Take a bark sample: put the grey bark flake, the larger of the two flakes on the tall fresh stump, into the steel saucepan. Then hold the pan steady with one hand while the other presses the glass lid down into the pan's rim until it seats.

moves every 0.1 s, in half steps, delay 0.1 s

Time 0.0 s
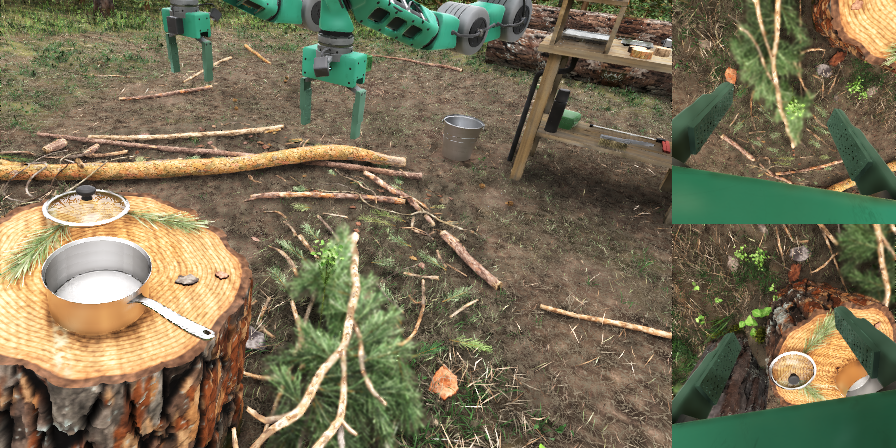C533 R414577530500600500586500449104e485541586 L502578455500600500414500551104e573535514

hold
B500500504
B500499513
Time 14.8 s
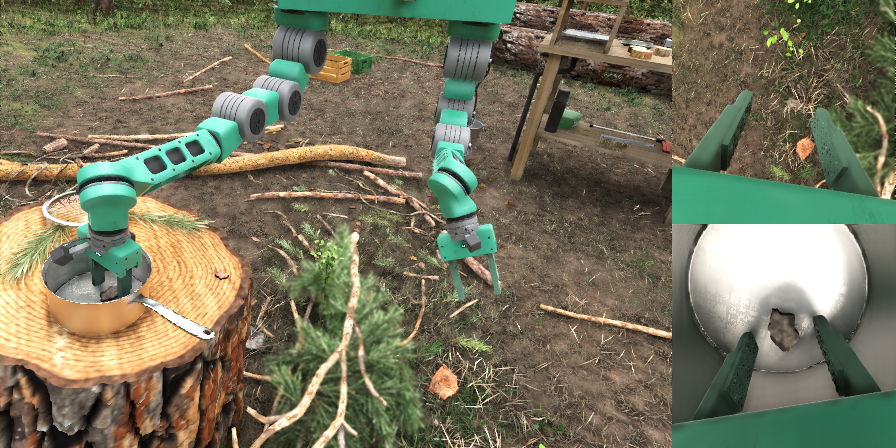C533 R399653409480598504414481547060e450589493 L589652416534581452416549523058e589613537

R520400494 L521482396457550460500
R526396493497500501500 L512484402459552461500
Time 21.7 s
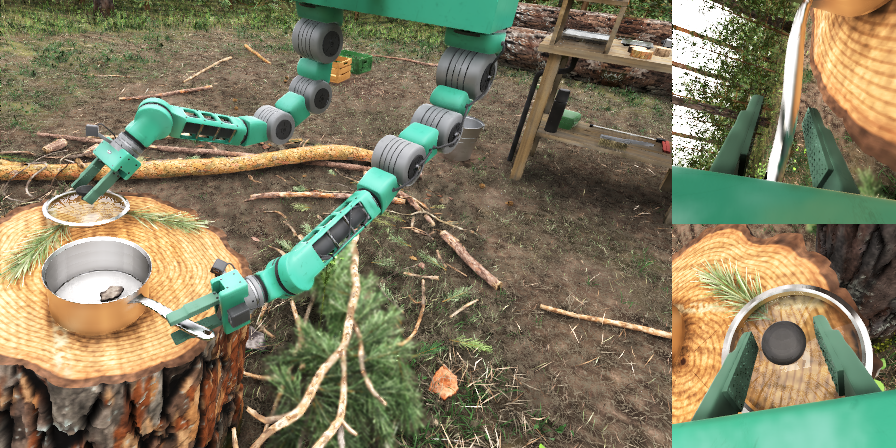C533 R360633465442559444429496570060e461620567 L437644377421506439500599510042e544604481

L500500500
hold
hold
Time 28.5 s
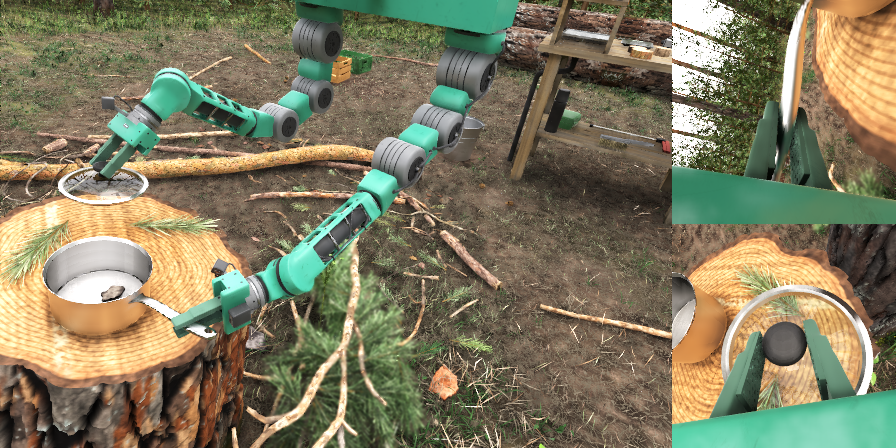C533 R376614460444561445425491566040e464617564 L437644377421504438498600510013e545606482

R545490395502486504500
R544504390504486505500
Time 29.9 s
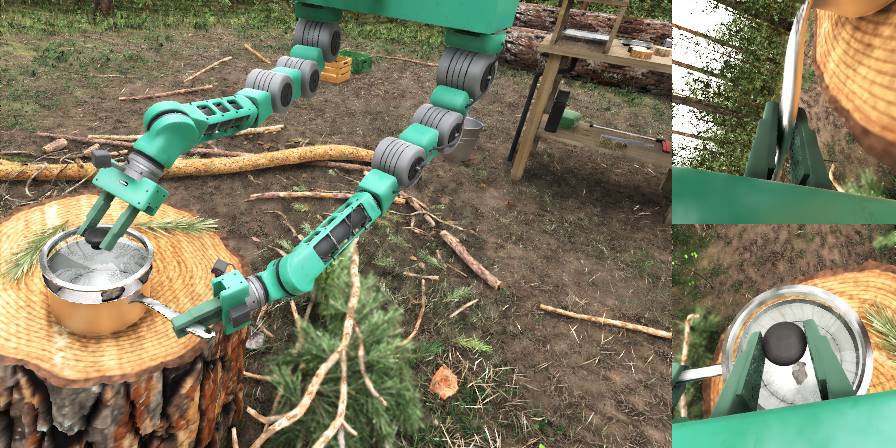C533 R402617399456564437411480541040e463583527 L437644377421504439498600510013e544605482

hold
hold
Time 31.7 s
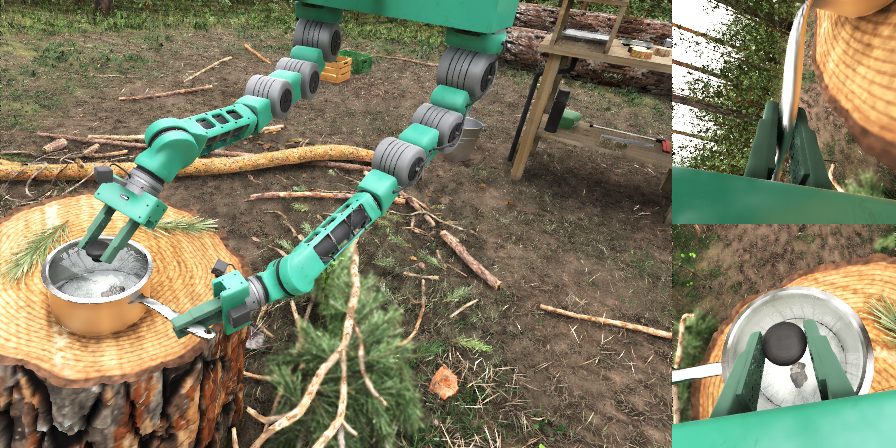C533 R400624399456562435411480542040e463587528 L437644377421504439498600510013e544605482

R488572514
hold
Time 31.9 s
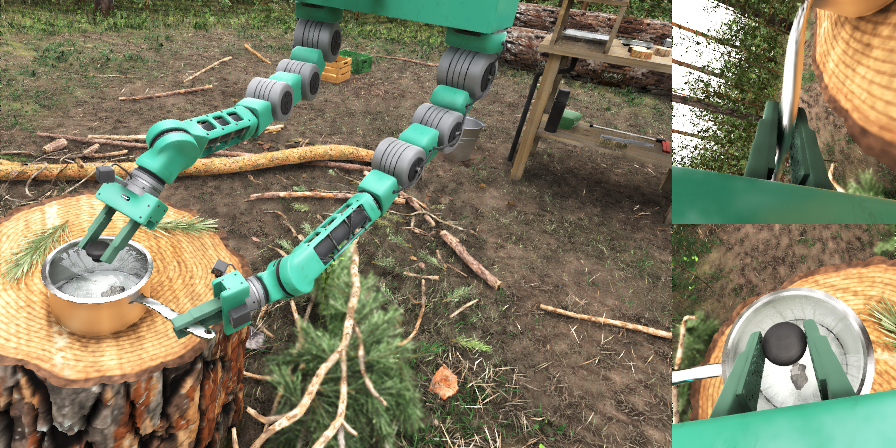C533 R400624399456560434411480541040e463588529 L437644377421504439498599510013e544606482

hold
R487570516
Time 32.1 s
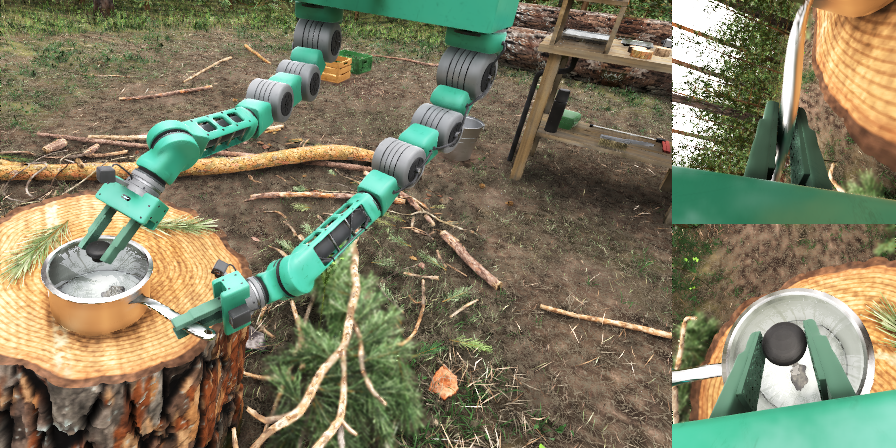C533 R400624399455560433411480541040e463589529 L437644377421504439497600510013e544606482

R490556512
R492538509
R496522507
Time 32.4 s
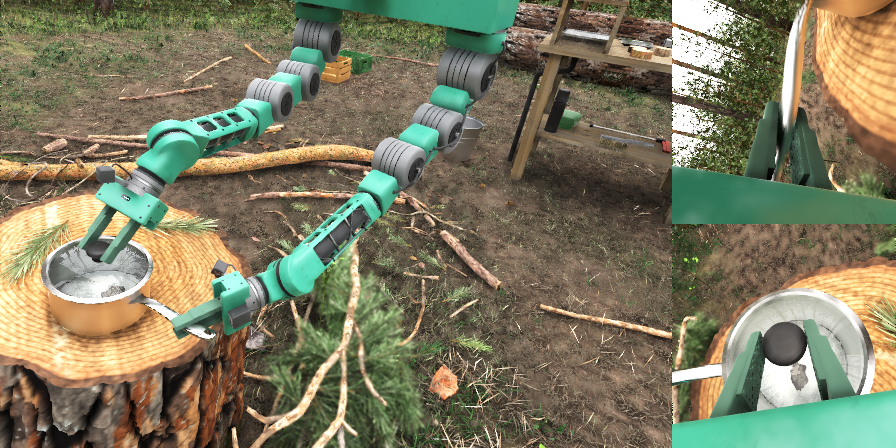C533 R400624399456560434411480542040e463589529 L437644377421504439498600510013e544606482

R497510505
R498506503
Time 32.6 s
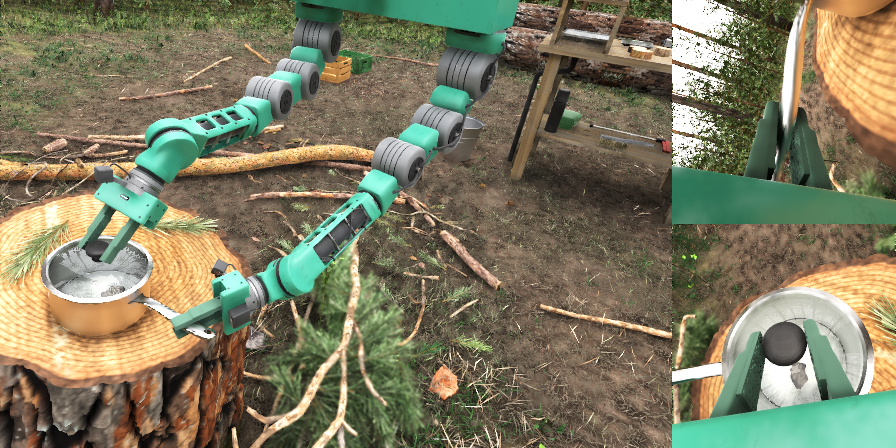C533 R400624399456562435411481542040e463588528 L437644376421504439498600509013e544605482

hold
hold
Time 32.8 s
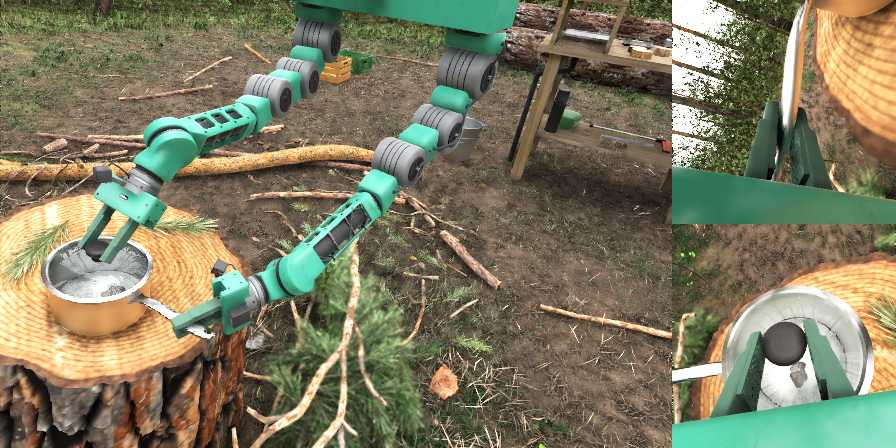C533 R400624399456563436411481542040e462586528 L437644376421504439498600509013e544605482

R498508503503500499520 L497500501501500498525
hold
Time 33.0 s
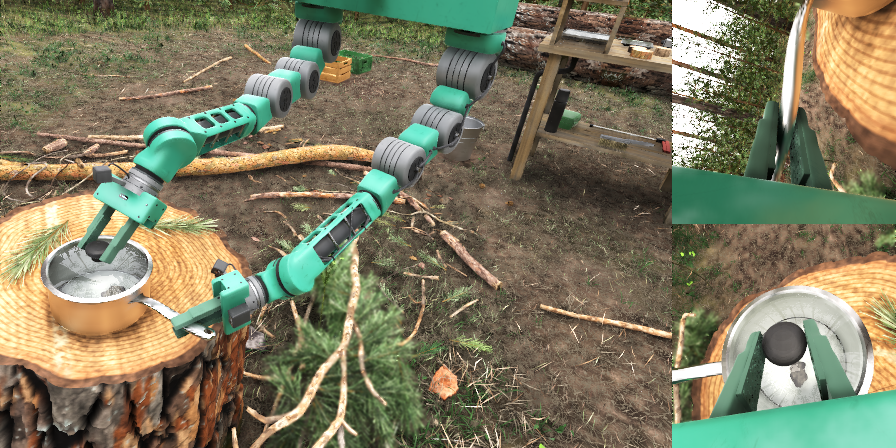C533 R400624399456563436411481542040e462586527 L437644376421504439498600509013e544605482

hold
L497502501
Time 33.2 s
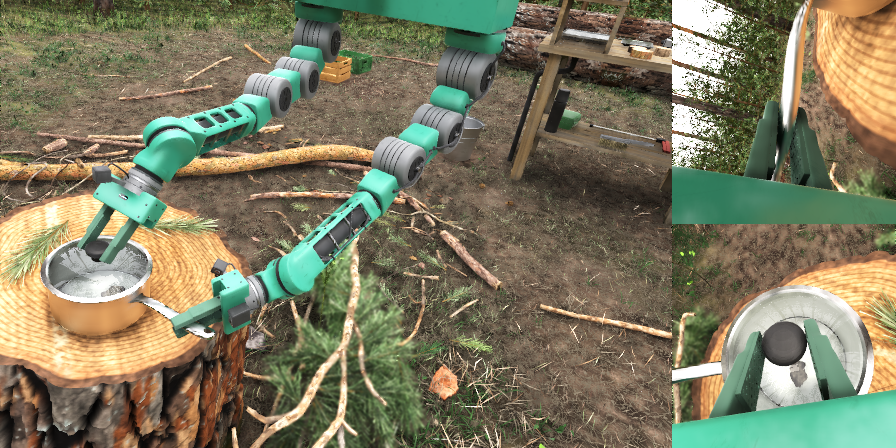C533 R400625399456563436411481542043e462586527 L437644377421505439499600509016e544605482

hold
R501504498
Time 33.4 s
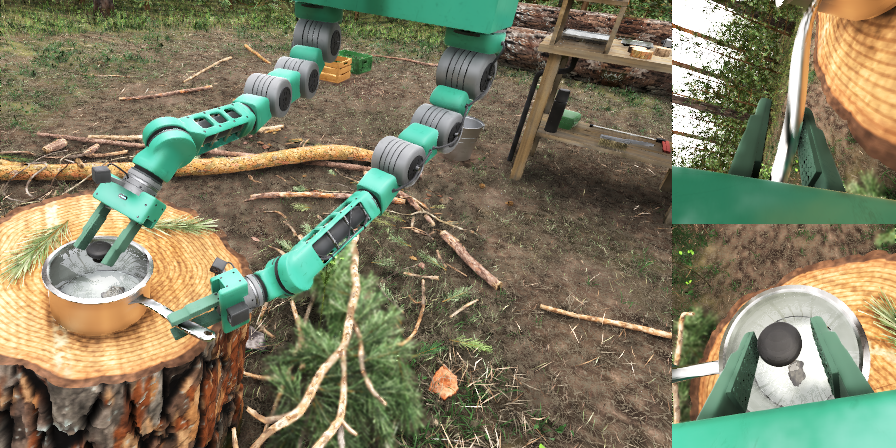C533 R399625399456564436411481542058e462586528 L436643377421505439498600509031e544605482

hold
hold
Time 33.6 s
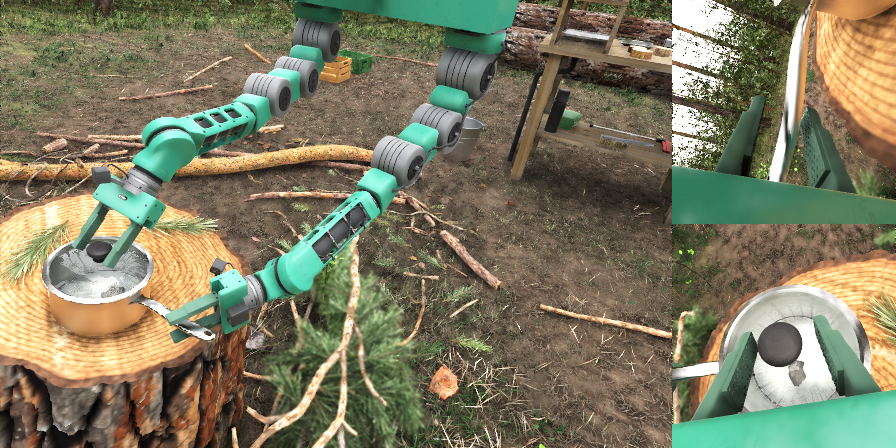C533 R399625399457564436411481541060e462586527 L437643377421505439499600510038e544605482

R504494508 L507502507
R515478522 L521500519
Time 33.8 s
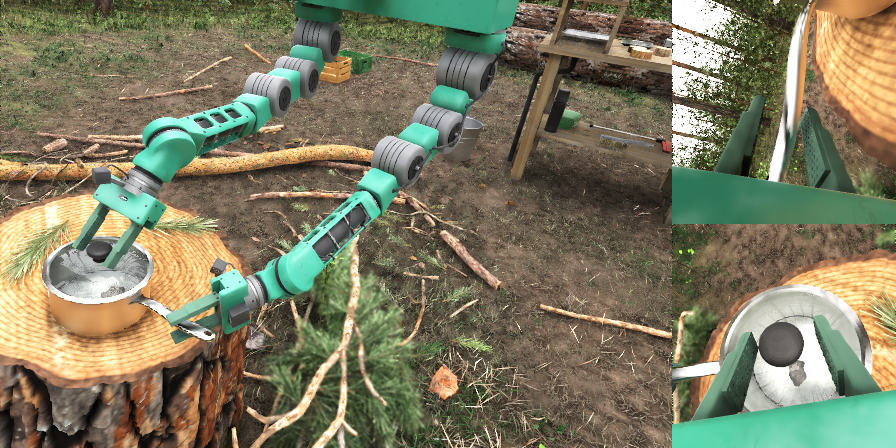C533 R400625399457564436411481541060e462585527 L437643377421505439499600510038e544605482

R528454538 L540500531e543542543
R539434547 L551500539
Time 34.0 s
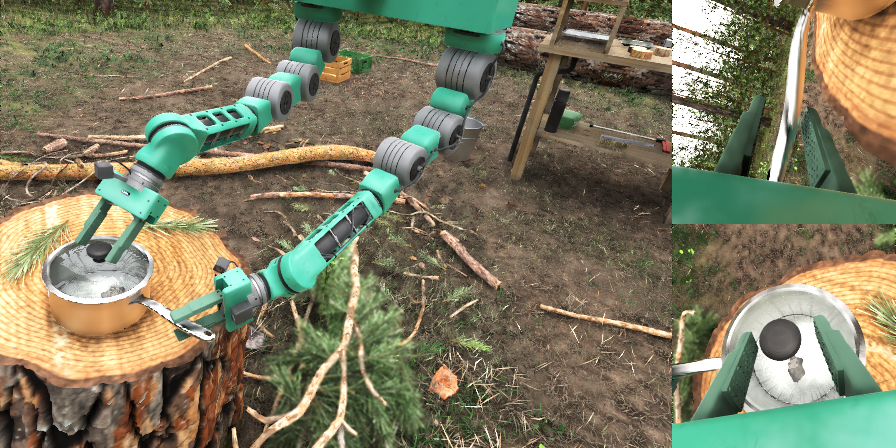C533 R401622401456564437411480541060e463588529 L439643378421505439499600510038e546606484

R541420546 L556498542
R538410540 L553496540
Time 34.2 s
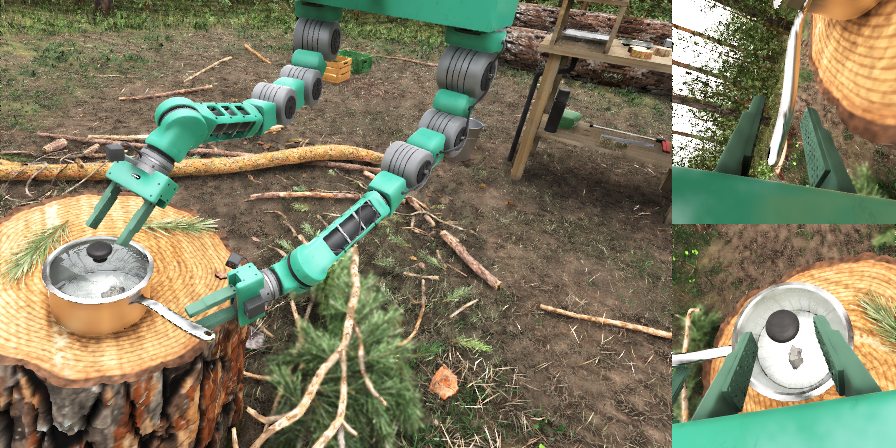C533 R405615407456564436411481541060e465593533 L445643383421506439499599510038e551610489

R532414528 L546494535
R525430521 L538494530
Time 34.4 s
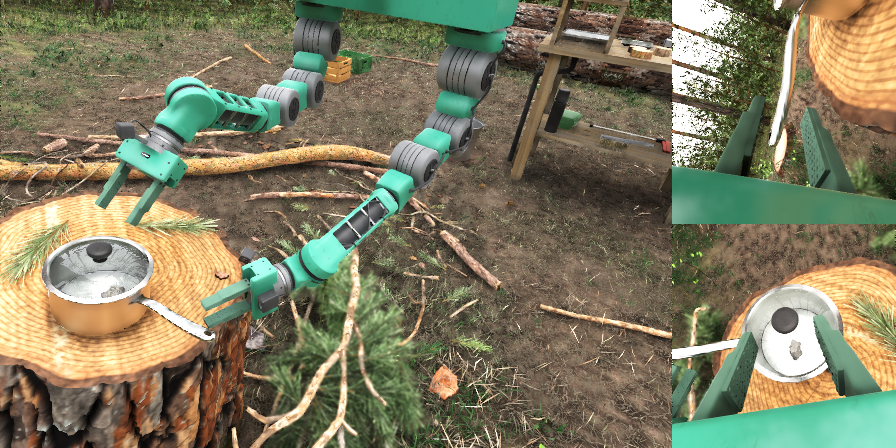C533 R409606411456564436411481541060e467595535 L450643387421506439499599510038e556612494

R517456514 L526496522
R507480507 L512500510
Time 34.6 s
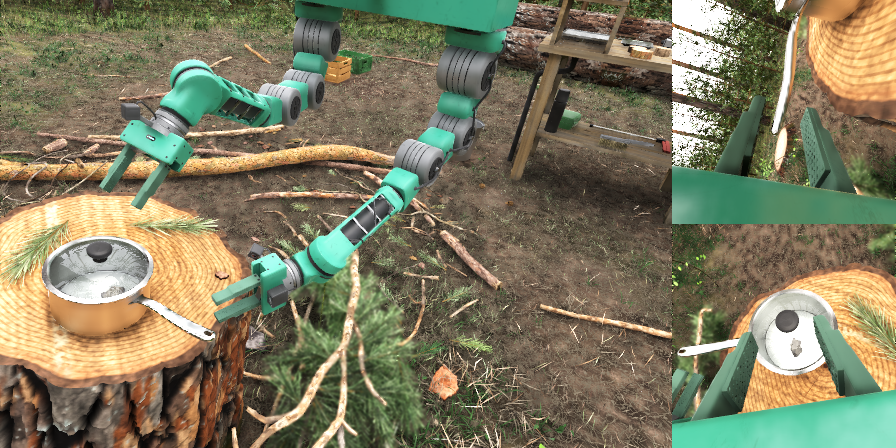C533 R411600412456564436411481541060e468594536 L454643390421506439499599510038e560612498

hold
hold
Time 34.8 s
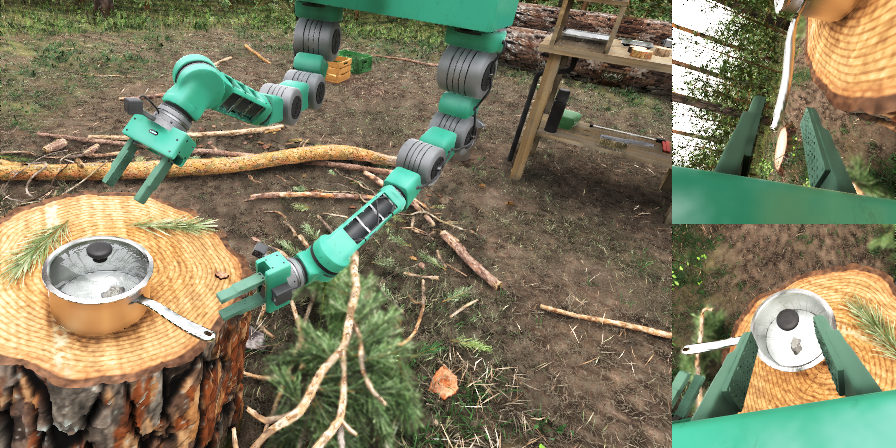C533 R412599413456564437411480541060e469594536 L455643391421505439499599510038e562613500

hold
R500500500
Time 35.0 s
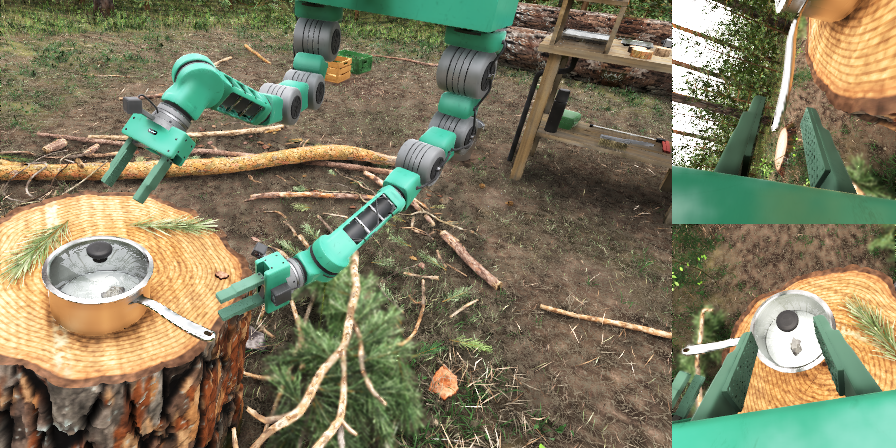C533 R412599413456564437411480541060e469594536 L454643390421505439499600510038e562613500

L503500502
R501502503 L503500502
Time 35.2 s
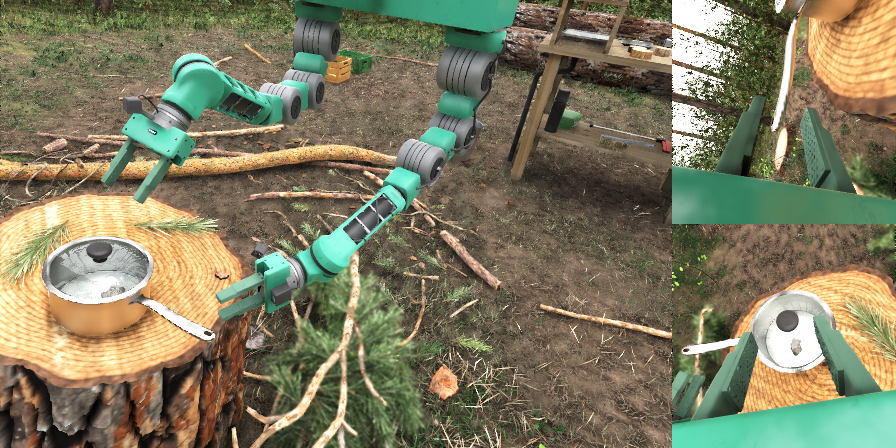C533 R412599413456564437411480541060e469594536 L455643390421505439499600510038e562613500

hold
R500500500 L500502500
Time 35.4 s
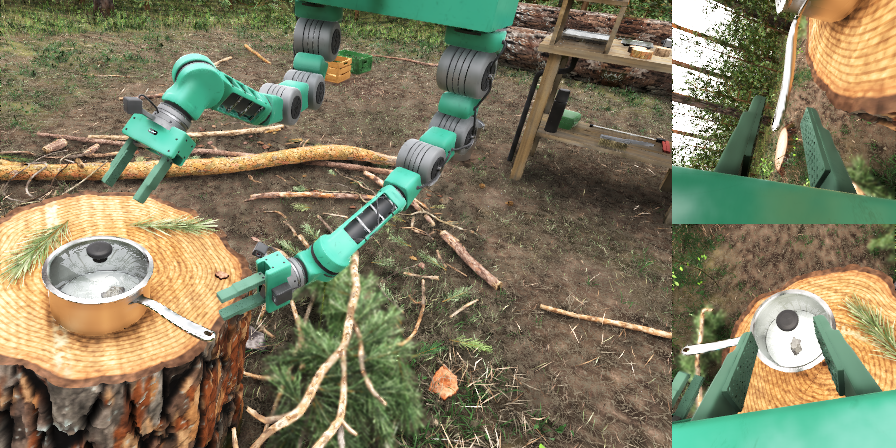C533 R412599413456564437411480541060e469594536 L455642391421505439499600510038e562613500

hold
hold
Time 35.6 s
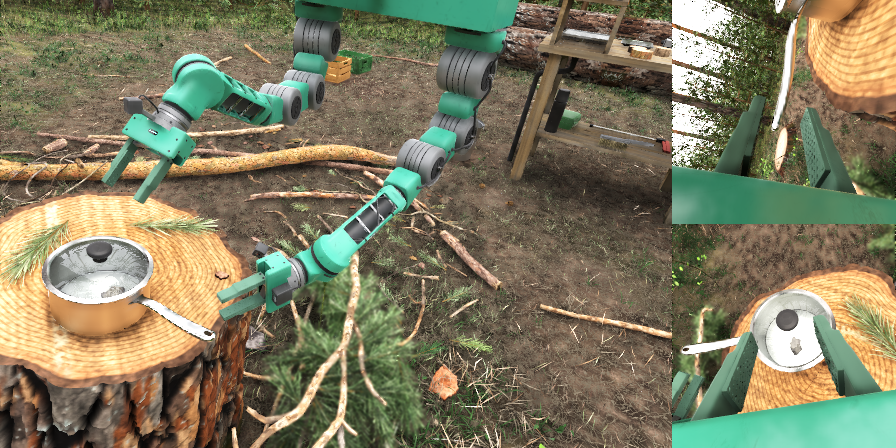C533 R412599413456564437411480541060e469594536 L455643391421505439499600510038e562613500

L500500500
hold
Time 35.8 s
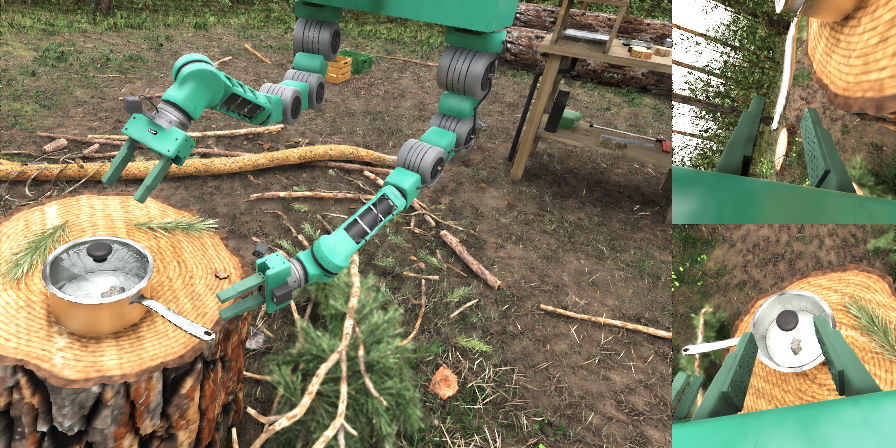C533 R412599413456564437411480541060e469594536 L455643391421505439499600510038e562613500

hold
hold
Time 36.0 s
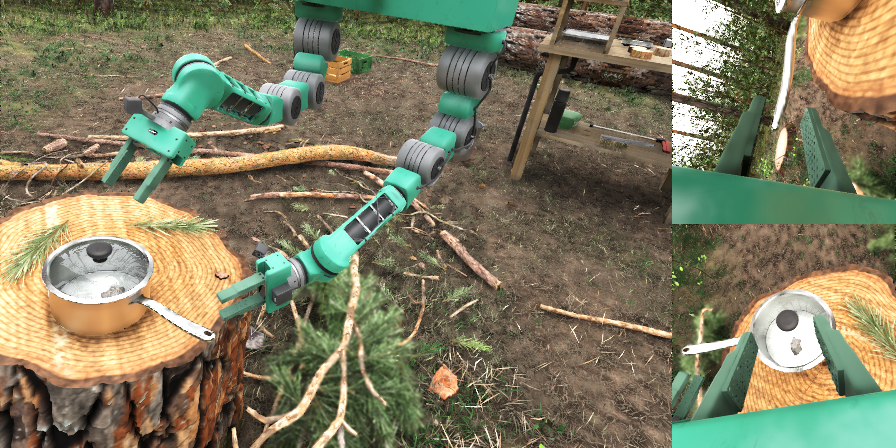C533 R412599413456564437411480541060e469594536 L455643391421505439499600510038e562613500

hold
hold
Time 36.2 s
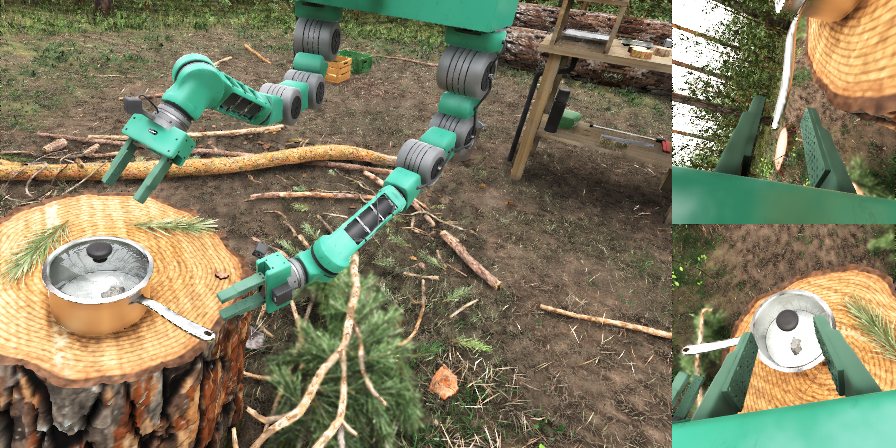C533 R412599413456564437411480541060e469594536 L455643391421505439499600510038e562613500

hold
hold
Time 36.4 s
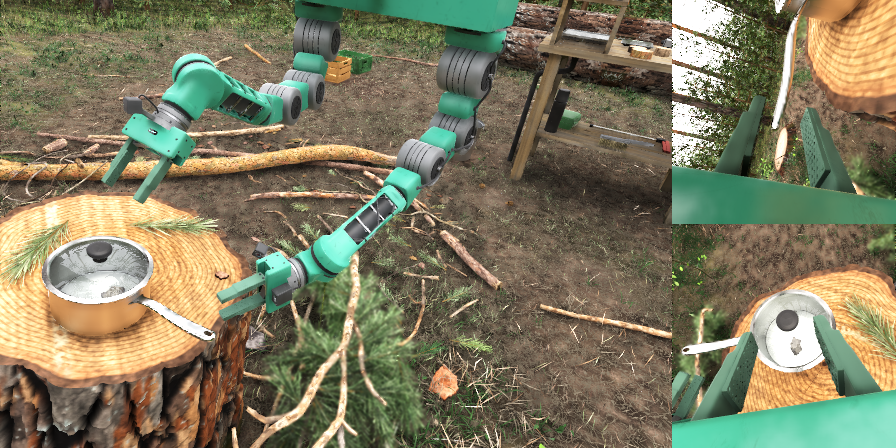C533 R412599413456564437411480541060e469594536 L455643391421505439499600510038e562613500

done
